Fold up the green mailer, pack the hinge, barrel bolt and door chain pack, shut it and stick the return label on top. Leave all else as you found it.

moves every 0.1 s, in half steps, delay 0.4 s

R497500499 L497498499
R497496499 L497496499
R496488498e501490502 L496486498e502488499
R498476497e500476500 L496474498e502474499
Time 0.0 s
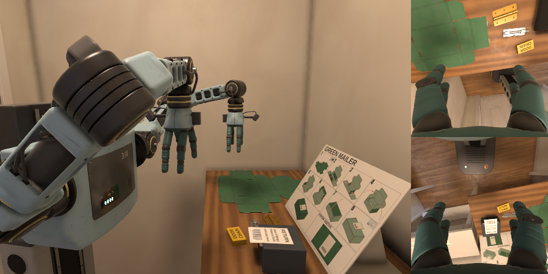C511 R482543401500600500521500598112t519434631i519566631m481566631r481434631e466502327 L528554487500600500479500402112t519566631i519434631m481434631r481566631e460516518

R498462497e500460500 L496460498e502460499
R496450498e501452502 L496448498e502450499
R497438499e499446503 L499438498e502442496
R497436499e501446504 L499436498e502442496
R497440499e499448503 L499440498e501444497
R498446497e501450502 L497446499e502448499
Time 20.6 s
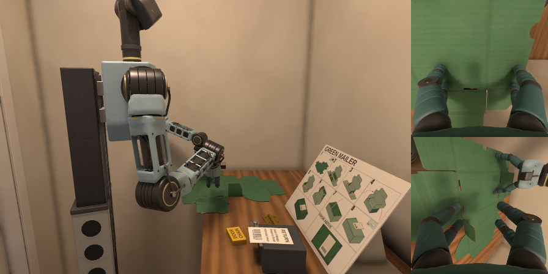C511 R500594503502571571502429571059t519462631i519538631m481538631r481462631e462566398 L492616557501600500400501503112t519566631i519433631m481433631r481566631e425532579

R457594493 L499504498m500503501
R477596508 Li500502500
R491570530
R499534549 Lm500503501
R499496553
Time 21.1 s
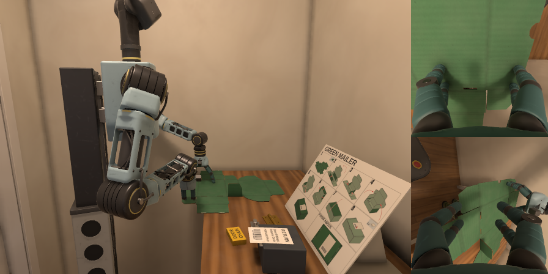C511 R480607495502571571502429571059t519462631i519538631m481538631r481462631e448562387 L492616557501600500400501503112t519566631i519433631m481433632r481566631e425533579

R499470546
R500450533e487504535
R502436528e487502530
R503436534t500500499 Li500502501m500504500
R504442545 Lr500501500
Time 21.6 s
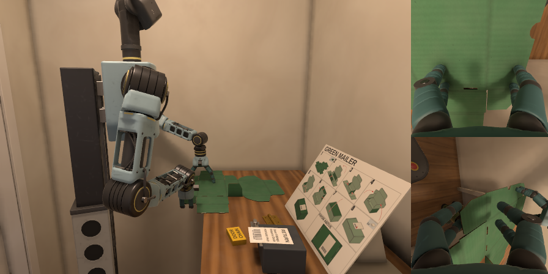C511 R478614504502571571502429571059t519462632i519538631m481538631r481462631e448564395 L492616557501600500400501503112t519566631i519434630m481434631r481566631e425533579

R503458558t500501499
R501476567t500502500
R500498569
R501518567r500502499 Li500502502m500503502
R500536558 Lr500499500
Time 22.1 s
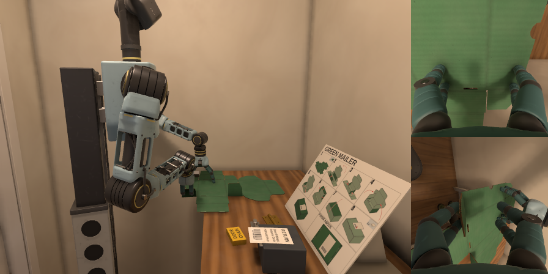C511 R479602513502571570502430571061t519461631i519538631m481538631r481461631e447565404 L493616557501600500400501503112t519566631i519434631m481434630r481566631e425533579

R499546546
R498540530r500502500 Li500502501
R500528514
hold
R500510500r500497501
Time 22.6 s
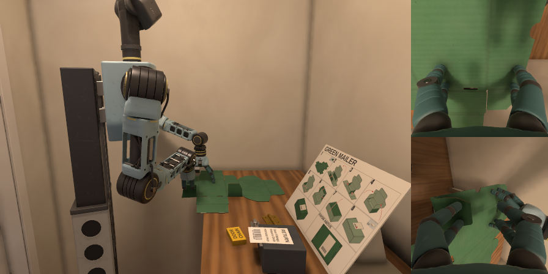C511 R479606527502571570502430571059t519462631i519538631m481538631r481462631e450565417 L492616557501600500400501504112t519566631i519434632m481434631r481566631e425533579

Rt500499500r500495501
Rr500494501 Li500502500
Rr500492502
Rr500491502 Lm500503502
R501504502r500490502e520504494
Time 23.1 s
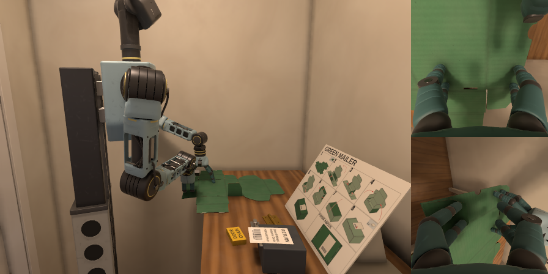C511 R479609528502571570502430571059t519463631i519538631m481538631r481467630e451565419 L492616557502600500400502503112t519566631i519434631m481434631r481566631e425532579

Re557508481
Rr500489501e595508473 Li500503501
Re617502473
Rr500490501e625492479 Lm500504501
R502508499r500489501e625482487
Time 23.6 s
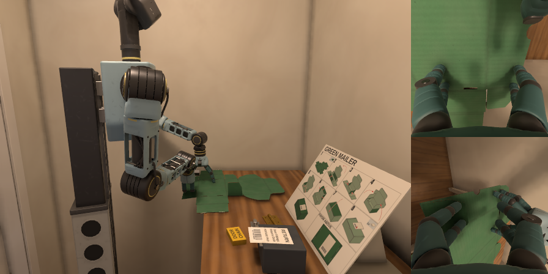C511 R479609529503571570502430571060t519462631i519538631m481538631r481465631e454565418 L492616557502600500400502503112t519566631i519434631m481433631r481566631e425532580

Re622472496
R502486489501500502500e602472490
R504452473r500489500e570478475
R502422446e547484447
R501404415
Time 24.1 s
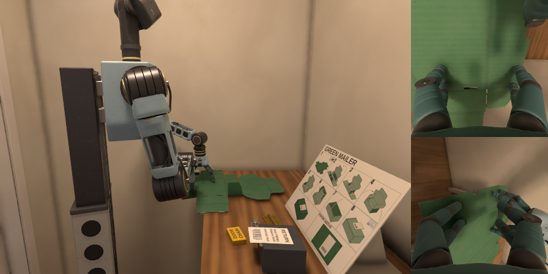C511 R479608529502571570502430571060t519462631i519538631m481538631r481463631e478563414 L493616557502600500400502503112t519566631i519434631m481434631r481566631e425532580

R503424385r500499500
R507462366r500506500
R511498354r500508500 Li500502501
R511520346 Li500501501
R513532345r500505499
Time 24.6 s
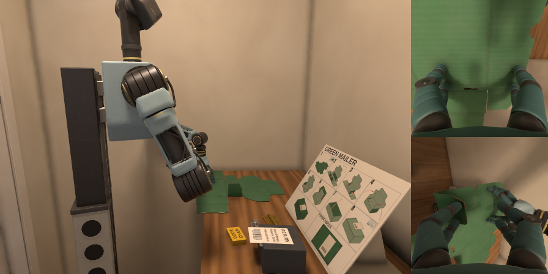C511 R480595517502571570502430571060t519462631i519538631m481538631r481453631e489560402 L493616557501600500400501504112t519566631i519434631m481434631r481566631e425532579

R512538348 Lr500501500
R514550373 Lm500502501
R514566412
R516578458 Lr500499500
R514584496 Lr500499500
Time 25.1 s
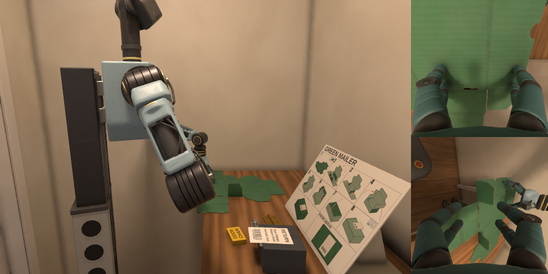C511 R483598485502571571502429571060t519462631i519538631m481538631r481462631e488548371 L493616557501600500400501504112t519566631i519434631m481434631r481566631e425532579

R509564525
R507536546
R503490551 Lm500503500
R503446544e522508526
R501414538494500499500
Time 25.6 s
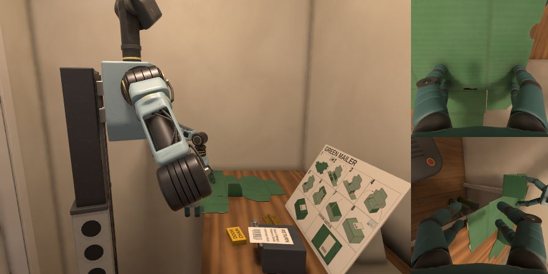C511 R486613476502571571502429571060t519462631i519538631m481538631r481462631e487546367 L493616557501600500400501503112t519566631i519434631m481434631r481566631e425532579

R500400540492500498500r500500501
R500400550487500499500 Lm500502501
R500404565484500501500
R499414578479500502500r500503500
R500426591477500501500
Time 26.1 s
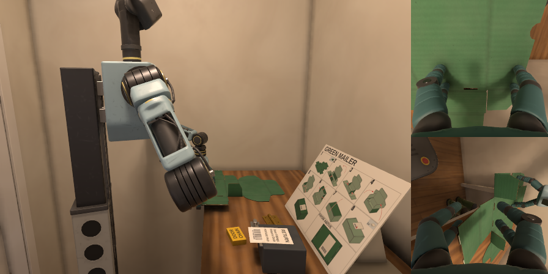C511 R487603486502572569502431572060t519462631i519538631m481538631r481461631e491549373 L493616557501600500400501503112t519566631i519434631m481434630r481566631e425533579

R500442601474500500500r500504500
R500456608474500500500r500504500 Lm500502501
R500468605474500500500r500504500 Lm500502501
R499478597477500501500r500504500 Lm500502501
R500486565483498499500 Lt500499500m500502501
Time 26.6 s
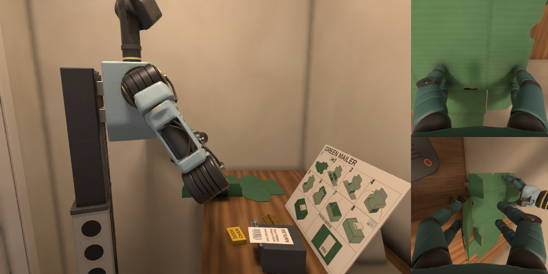C511 R487587500502581559503441581060t519462631i519538631m481538631r481460631e497553390 L493616557501600500400501503112t519566631i519434631m481434631r481566631e425533579

R501490523490498499500 Lm500502502
R509488470493500500500
R515484425490500499500e523492451
R534474410481500500500e542476451
R558462421469500501500e551458479
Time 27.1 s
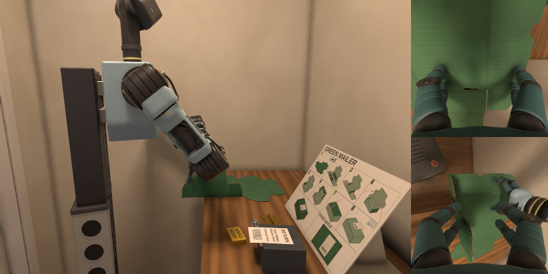C511 R488582520501590543502457590060t519462631i519538631m481538631r481462631e501551423 L492616557501600500400501504112t519566631i519434631m481434631r481566631e425533579

R560462449469500501500r500501500
R540474474 Lt500501500
Rr500499500 Li500502500
Rr500498500 Lm500502500
hold
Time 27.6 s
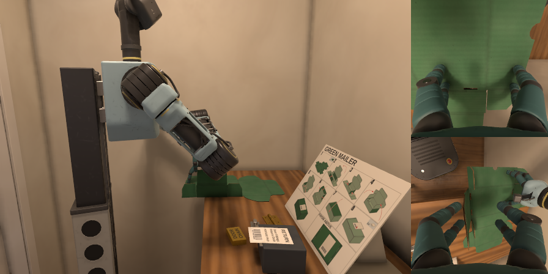C511 R496576505501596529502471596060t519462631i519538631m481538631r481464631e508546417 L493616557501600500400501503112t519566631i519434631m481434632r481566631e425532579

hold
Lt500499500
Li500502501
R499502498
hold
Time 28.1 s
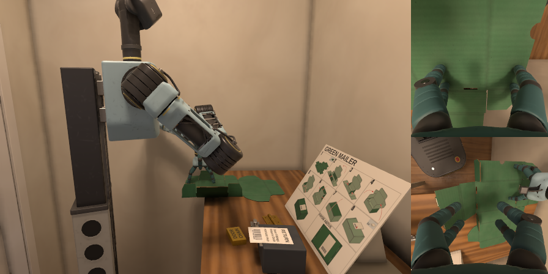C511 R498575504501597526502474597060t519462631i519538631m481538631r481463631e509544417 L493616557501600500400501504112t519566631i519434631m481434631r481566631e425532579

R501502497 Lm500503501
Lt500500501
hold
Lr500500501
hold
R504502499498500501500t500507500i500493500m500493500r500507500 L496502498
R528516506493500500500t500504500i500495500m500495500r500505500 L498490497501502502500i500502502
R554530512486500500500t500513498i500480496m500480496r500520496 L499480496501510502500t500499500r500499500
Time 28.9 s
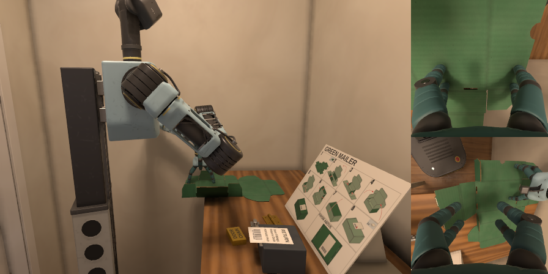C511 R498576504501597526502474597060t519462631i519538631m481538631r481462631e509545417 L493616557501600500400501504112t519566631i519434631m481434631r481566631e425532579

R573540516480500499500t500505500i500495500m500495500r500505500 L511478491501538502500
R579544517478500500500t500505500i500496500m500496500r500505500 L522482483501566502500i500499500m500499500
R581544518478502500500t500503500i500496500m500496500r500504500 L533490473500592500500t500501499i500499498r500500499
R580544516478502500500t500513497i500480494m500480494r500521494 L536494471500604500500m500498499
R575546515481500500500t500500501i500500501m500500501r500501500 L538498470500612500500i500499499
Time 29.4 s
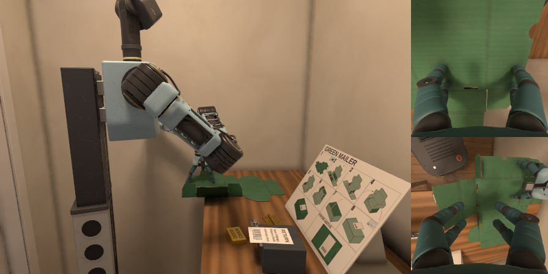C511 R502578505500598522502478598047t519468631i519531631m481531631r481469631e510544419 L492615557501600500400501505112t519566632i519435632m481436632r481566632e425532580

R568548512484500498500t500498501r500495501 L538498470500614500500r500501500
R556552509489500498500 L538498470500614500500
R544556505493500497500 L538498470500610500500
R532558501 L534502472500600500500
R521556498 L528506477502584499500
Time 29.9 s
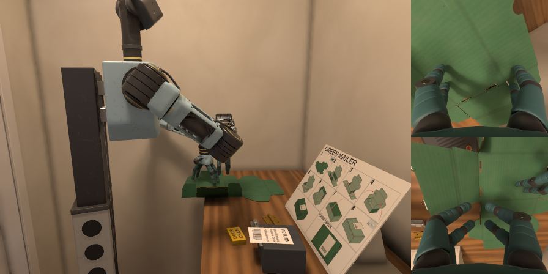C511 R521589509499600504503496600024t519477630i519518629m481518629r481483629e511537432 L500613552500600500429500570112t519566631i519434631m481434631r481565631e433534578

R512550497 L518514483502556499500
R503544498 L508520490
R499538498 L501526494
R499534498 L499526498500502500500
R499522498
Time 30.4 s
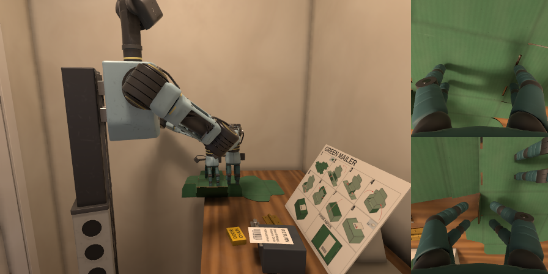C511 R529601510500600500503500600035t519474631i519526631m481526631r481475631e508537437 L507614547500600500495500600112t519566631i519434631m481434631r481566631e441535575

R499512498500500500500 Lr500499500
Lt500499501m500500501
L497518499r500498501
Lt500498501i500501501e504500499
Lr500498501
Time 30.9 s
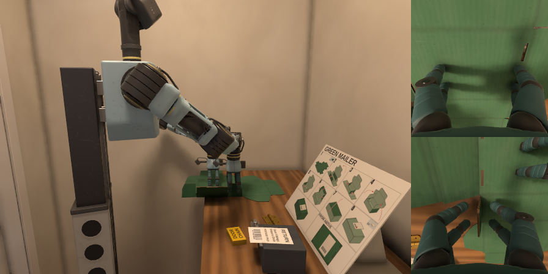C511 R529608510501600500503500600036t519474631i519526631m481526631r481475631e506538439 L508616546500600500503500600112t519567630i519433631m481434631r481567631e442536574

Li500502501r500497501
Lm500501500
hold
R502500499 Lt499498501
hold
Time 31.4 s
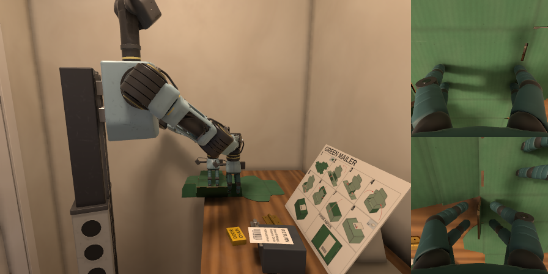C511 R529609510500600500503500600036t519474631i519526631m481526631r481475631e506538439 L508616546500600500503500600112t519567631i519433631m481433631r481567631e442536575

R503500501 Li500503501m500502501
hold
Lt500497502r500496502
hold
Lt500497501
Li500503501
Rt500498501i500498500m500498500r500501501 Lt499496501
Ri500492501m500492501r500507502
